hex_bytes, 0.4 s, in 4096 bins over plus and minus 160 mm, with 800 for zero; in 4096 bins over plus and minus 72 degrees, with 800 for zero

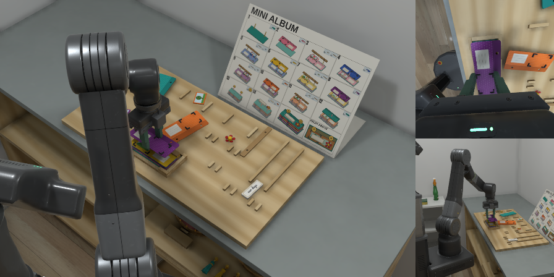R -154 1050 967, 0 100 0, 63 0 77, 41. Camera 1145, 0 74 68, 100 0 0

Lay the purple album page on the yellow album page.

7FD7FF89D800800800B3C
